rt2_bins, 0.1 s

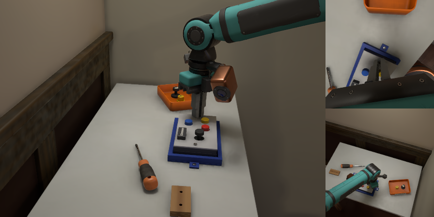R 741 -116 52, 0 0 -100, -56 -83 0, 7. Camera 498 747 470, 34 -84 -42, -92 -39 3

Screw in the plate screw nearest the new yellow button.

0 128 128 128 128 128 107 255
